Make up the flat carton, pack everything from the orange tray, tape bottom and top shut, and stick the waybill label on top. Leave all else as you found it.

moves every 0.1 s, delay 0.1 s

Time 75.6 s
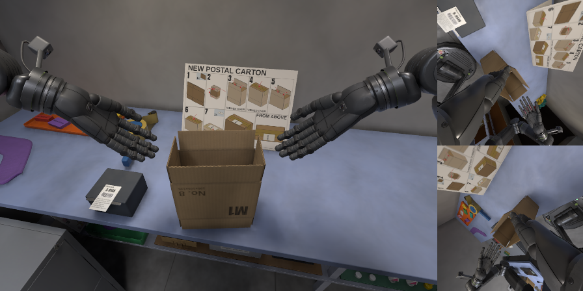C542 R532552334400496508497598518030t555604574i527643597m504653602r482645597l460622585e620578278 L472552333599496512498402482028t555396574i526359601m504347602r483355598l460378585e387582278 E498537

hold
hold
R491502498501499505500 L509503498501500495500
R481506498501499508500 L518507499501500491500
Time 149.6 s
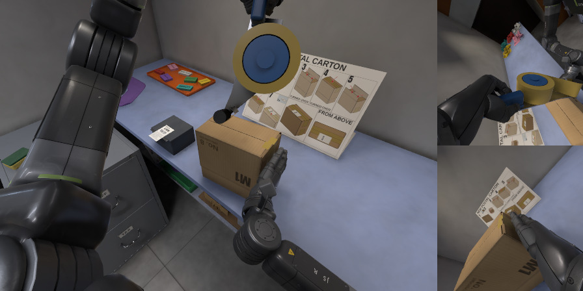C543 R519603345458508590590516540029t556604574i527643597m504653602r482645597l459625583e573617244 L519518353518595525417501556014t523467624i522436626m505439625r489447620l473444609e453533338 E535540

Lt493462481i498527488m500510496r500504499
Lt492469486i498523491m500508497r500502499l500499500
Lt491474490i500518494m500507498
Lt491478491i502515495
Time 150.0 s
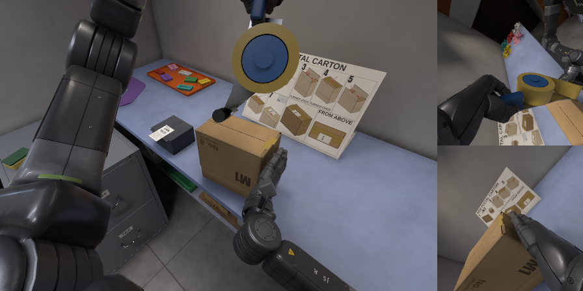C543 R519603345458508590590516540029t556604574i527643597m504653602r482645597l459625583e573617244 L519518353518595525417501556015t520468624i519437626m505439626r488446621l473444609e452533338 E535540

Lt492479492i501513496m500506498r500502499
Lt493480493i501511497m500505498
Lt494482494i501510497r500502499
Lt494482494
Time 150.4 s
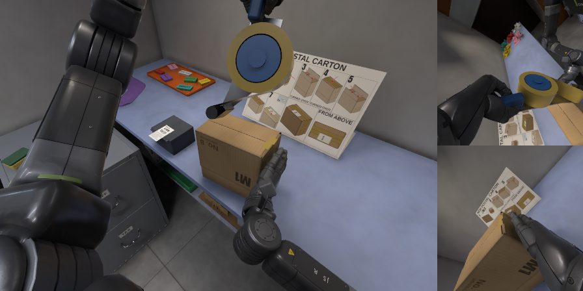C543 R519603345458508590590516540029t556604574i527643597m504653602r482645597l459625583e573617244 L519518353518595525417501556016t518470625i520438626m505439626r488445621l473443609e452533338 E535540

Lt495482494i500509497m500504498
Lt495483494r501501500
Li500508497
Lt496483495i501508498
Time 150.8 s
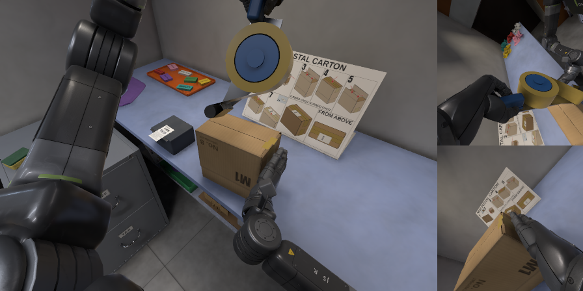C543 R519603345458508590590516540029t556604574i527643597m504653602r482645597l459625583e573617244 L519518353518595525417501556017t518470625i519438626m505439625r488444621l473443609e452533338 E535540

hold
hold
L501497496t497484495r500502499
Lt498483495
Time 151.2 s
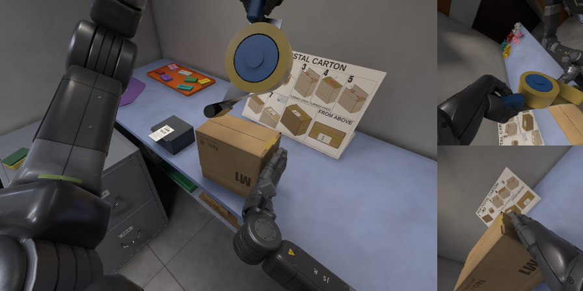C543 R519603345458508590590516540029t556604574i527643597m504653602r482645597l459625583e573617244 L520518353518595525417501556017t518470625i520438626m505439625r488444621l473443609e452533338 E535540

hold
hold
L510504490507501498500e491504500
L520512482514501495500t500472489i499513495m500507497r500503499e485508501
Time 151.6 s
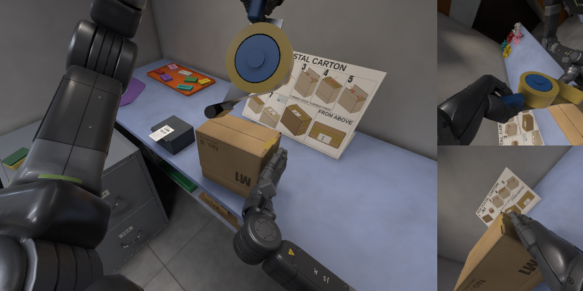C543 R519603345458508590590516541029t556604574i527643597m504653602r482645597l459625583e573617244 L521519352519594528417501556017t519470625i521438626m505439625r488444621l473443609e452534338 E535540

L525516477517501494500t503459480i499520492m500511496r500505498l500501500e487513502
L526517477517501493500t504456476i500523490m500512495r501506497e490513502
Re498500501 L526516477517502493500i501525490m500513495r501506497l500501500e497516503
L525517478517502493500t500459477i499528488m500514494l500501500e502516503
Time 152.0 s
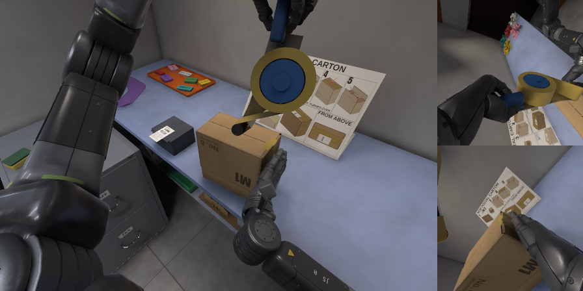C543 R519604345458508590590516540029t556604574i527643597m504653602r482645597l459625583e574617244 L530525345527584547418495557014t523467624i523436626m504439626r488446620l473444609e448539340 E535540

L525517478517501493500i493530486r500503499l500501500
L524515480516501493500i490529486m501512494r500501500l501502499
L515509486511501495500i495529486m502513493r500501500l502501499
L506502493i497529487m502514493r500502499
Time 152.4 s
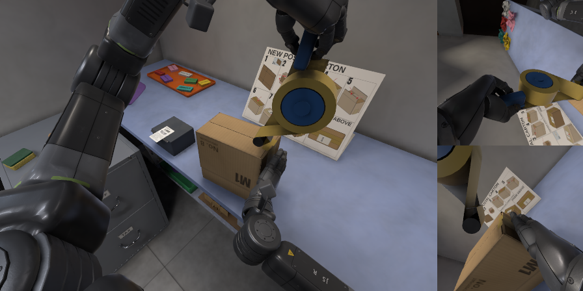C543 R519604345458508590590516541029t556604574i527643597m504653602r482645597l459625583e573617244 L540533339535568564418489557014t524467624i522436626m503439626r488448620l473446608e450544341 E535540

hold
Lt497460478i499528488r501503499l501499500
hold
L501500498500503501500
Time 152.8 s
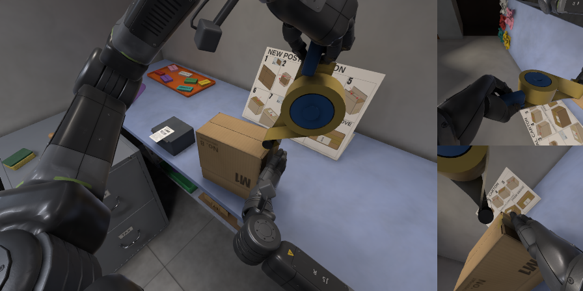C543 R519604345458508590590516540029t556604574i527643597m504653602r482645597l459625583e573617244 L541533338536567565418489557013t525466624i519436626m503439626r488449620l474445608e449544341 E535540

L501503499501509502500t495461478i502527489m502515492l498499500
L501505501502513502500
L501506502502514502500t493462479i503527489m501515492
L501508500502512502500
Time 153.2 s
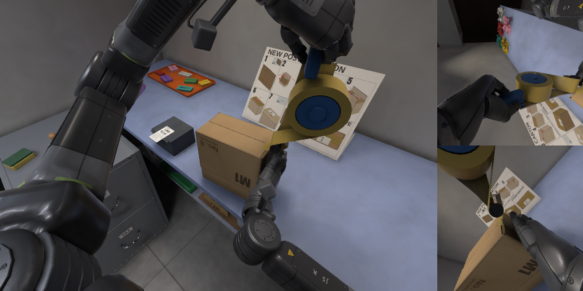C543 R519604345458508590590516541029t556604574i527643597m504653602r482645597l459625583e573617244 L541535339542566562426486566011t526464623i516436626m505440626r489450619l473444608e449547341 E535540

L500509499501507501500t491463480i500530487m500514493r500501500
L499509499t491459478i491531485m500512494r500501500
L497508500500501500500t495455476i493528487m501510495l502501500
L495506501i498526489m501512494r500502499l503501500
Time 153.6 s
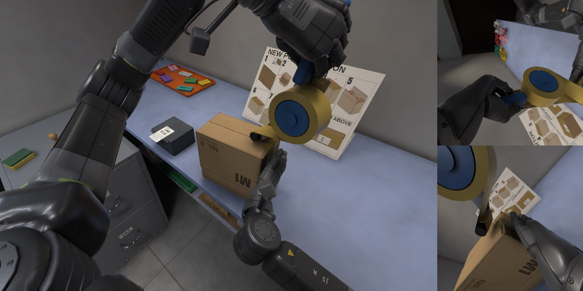C543 R519604345458508590590516541029t556604574i527643597m504653602r482645597l459625583e573617244 L541540339547566558433484572014t521468624i521438626m504441625r489449620l472443608e447551341 E535540

L493502503
L492500503t497458477i501525490r500503499
L492499503i503524491m502514493l501500500
L491499504
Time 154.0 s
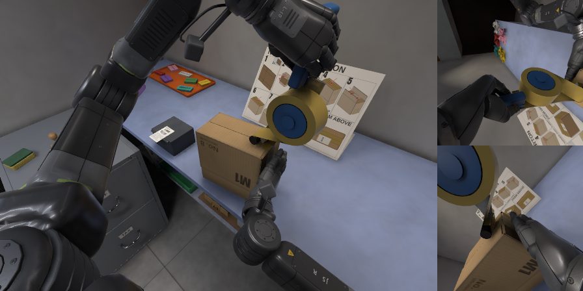C543 R519604345458508590590516541029t556604574i527643597m504653602r482645597l459625583e573617244 L538541341547566558433484572013t521467624i516437626m503441626r488449620l473443609e444552341 E535540

L491499505
L490499506
L488499507
L486499508
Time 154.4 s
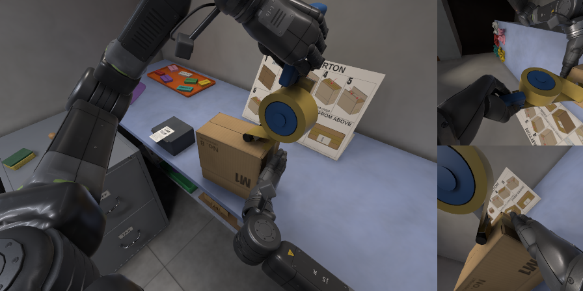C543 R519604345458508590590516541029t556604574i527643597m504653602r482645597l459625583e573617244 L535541344547566559433484572013t521467624i516437626m503441626r488449620l473443609e440553340 E535540

L485499509
L488499507t496459477m502514492r501502499
L494499503
hold
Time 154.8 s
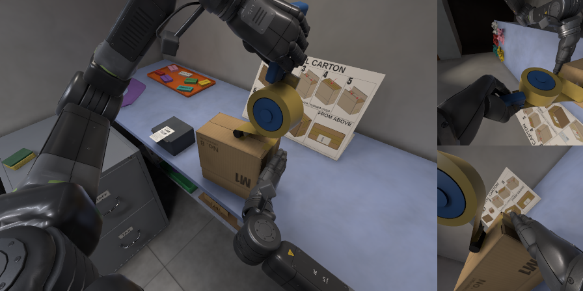C543 R519604345458508590590516541029t556604574i527643597m504653602r482645597l459625583e574617244 L529541348547566558433484572013t521467624i516437626m502441625r489448621l473443609e437554339 E535540

hold
L504492496499499499500
L508485492499498499500t496459477m503515492r500504498
L516485487500495498500
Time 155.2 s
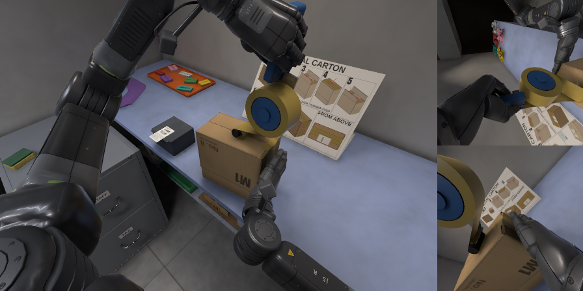C543 R519604345458508590590516540029t556604574i527643597m504653602r482645597l459625583e574617243 L531539347546566559432484572013t521467624i516436626m503440625r488448620l473443609e439552340 E535540

L523490482500492497500
L529494478501490496500i503525490m501514492
L528495478500490495500e520489502
L519497485500493497500
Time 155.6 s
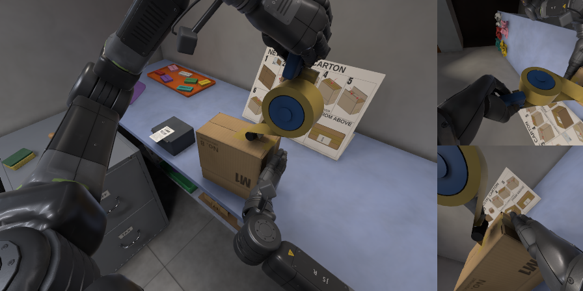C543 R519604345458508590590516540029t556604574i527643597m504653602r482645597l459625583e573617244 L541537340542564564423487562013t521466624i515436626m502440626r488449620l473443609e447549341 E535540

L507497493t495460478i504524491m503515492
hold
L499498498
hold
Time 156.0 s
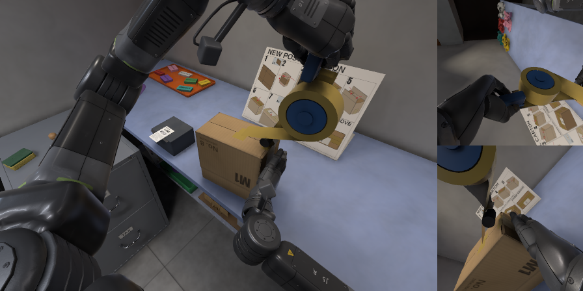C543 R519604345458508590590516540029t556604574i527643597m504653602r482645597l459625583e573617244 L542536339541564566421488560013t521466624i516436626m504440626r488449620l474443609e448548341 E535540

L501501497501501500500
L500506497
L499510498501501500500
L498510499
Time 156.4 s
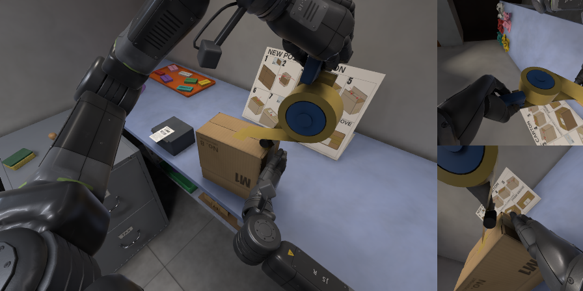C543 R519604345458508590590516541029t556604574i527643597m504653602r482645597l459625583e573617244 L542538338541563566422488561013t521466624i516436626m504440626r488449620l474443609e447549341 E535540

L496507501501500500500t494460478i504525490m501515492r501503499
L495504502
L494503503i501526490m501514493
L494501503i498527488m500512493r500502499
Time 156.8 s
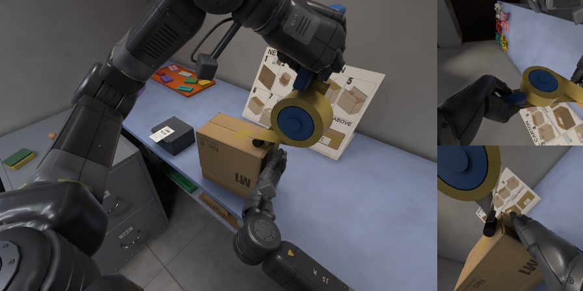C543 R519604345458508590590516541029t556604574i527643597m504653602r482645597l459625583e573617244 L541541340541562567422486561014t520469625i523438626m505441625r489448620l475441609e445551341 E535540

L493500504
L493500504t497456477i499524489m500512494
L491499505i502523491m501513493r500503499
L488498506t499457477i503521492
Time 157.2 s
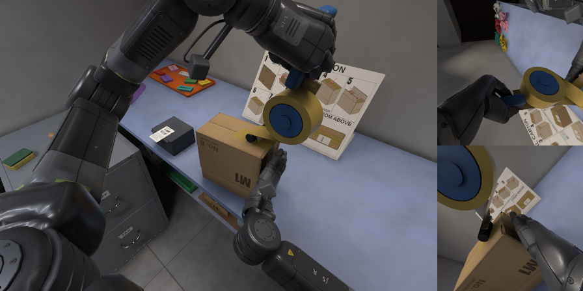C543 R519604345458508590590516541029t556604574i527643597m504653602r482645597l459625583e573617244 L538542342541562567422486561014t517469625i516438625m503441625r488448620l473441609e441552340 E535540

L486499508i501523491
L485499509t500456477i498525489
L484499510i502523491l500502499
L483498511
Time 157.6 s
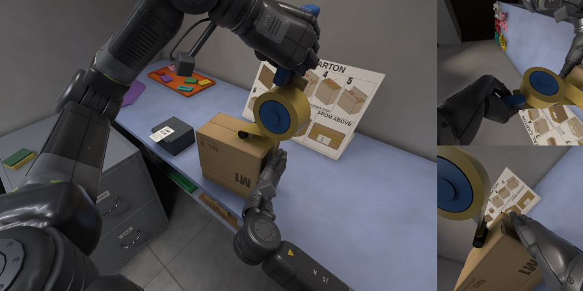C543 R519604345458508590590516541029t556604574i527643597m504653602r482645597l459625583e574617244 L532542346541562567422486561014t518469625i521439626m503441625r488448621l473441609e435554339 E535540

L482498511i499525489
L481499511i502523491
L480499512
L480499512t501457476i500525489
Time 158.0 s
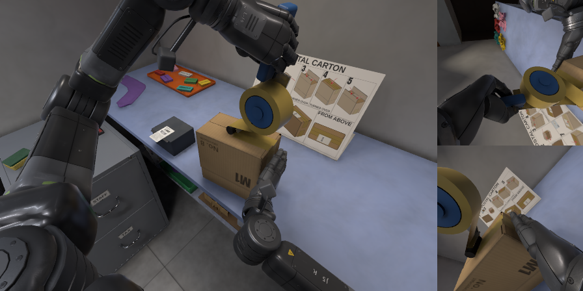C543 R519604345458508590590516541029t556604574i527643597m504653602r482645597l459625583e574617244 L524542352541562567422487561014t518469625i524439626m504441625r488448621l474441609e428555337 E535540

L480498512i496527487m501512494l500502500
L480498512i498525489
L479498513t502457477i502523491m502513493l500501500
L479498513i500525490l501502500
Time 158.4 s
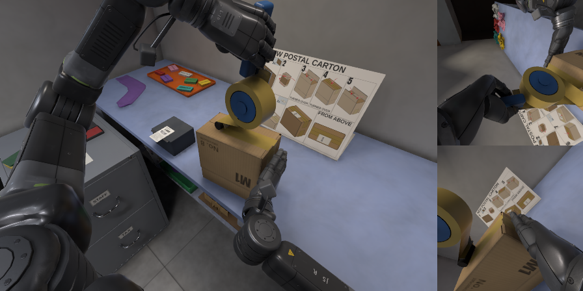C543 R519604345458508590590516541029t556604574i527643597m504653602r482645597l459625583e574617244 L515542357541562566422487561014t517468624i520438626m504441625r488448621l473441609e422556334 E535540

L480498512
L480498512t503457477i503523491
L481495512499500498500e484499491
L483489511497500496500i501525490m501513494l501503499e488497493
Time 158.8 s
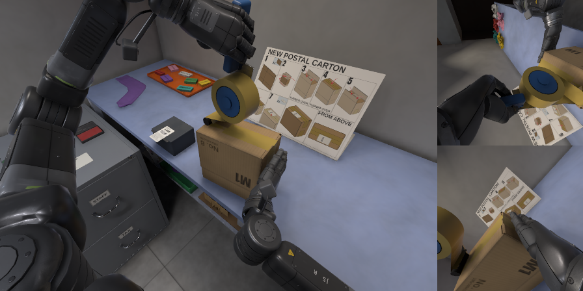C543 R519604345458508590590516541029t556604574i527643597m504653602r482645597l459625583e574617244 L508541362541562566422487561014t518468624i520438626m504441625r488448621l473441609e416556331 E535540

L485482509496500494500i499527488
L485479508495500493500i500526489
L489483505496500495500i503525490m501514493
L494490502i501527489
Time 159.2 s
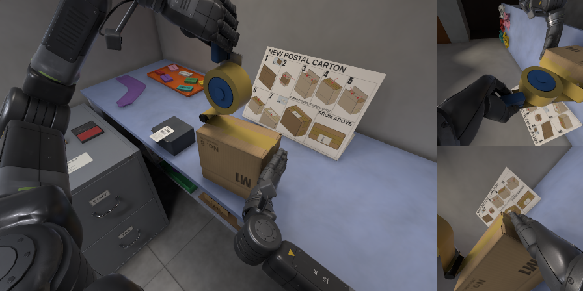C543 R520604345458508590590516540029t556604574i527643597m504653602r482645597l459625583e574617243 L502536366547563563421497562013t520467624i521437626m504440626r488449620l473443608e414555329 E535540

L499495499t500458477i497529487m501513493l501501500
Li499528488
Li502526489r500501500
L502498496501499500500
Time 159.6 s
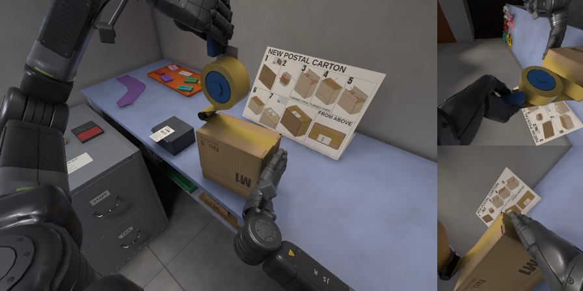C543 R520604345458508590590516541029t556604574i527643597m504653602r482645597l459625583e574617243 L501534367547563562421498562013t522467624i524437626m506441626r488449621l474443609e414555329 E535540

L513498490502497501500i496529486m499512493
L525499482502495502500t499456477i489529485m499506497r500500499l500502499
L534499477503493502500
L535500477503493502500t501457476i496528487m501509495r501501499
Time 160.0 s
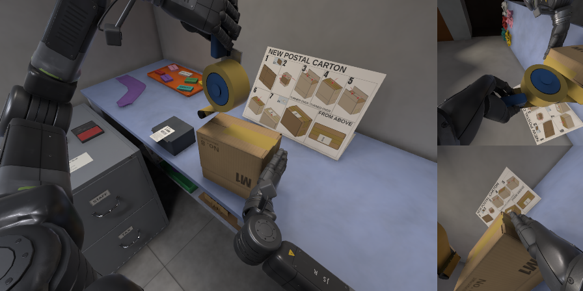C543 R520604345458508590590516540029t556604574i527643597m504653602r482645597l459625583e574617243 L509535362541562567418494556013t520468625i522438626m504443625r488449620l474443608e418554332 E535540

L532500478503493502500r501503499l501500500
L530501479503494502500
L526502480502496502500
L522504483501498501500e515496506
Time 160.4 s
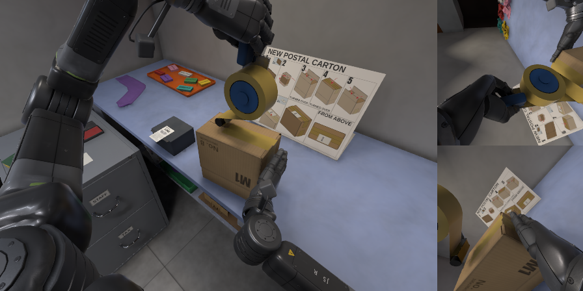C543 R519604345458508590590516540029t556604574i527643597m504653602r482645597l459625583e574617244 L520536355534560572414490549013t521468624i523437626m505443624r489449620l474443608e428552336 E535540

L514507489e505499502
L506509494
L499509499
L496508501
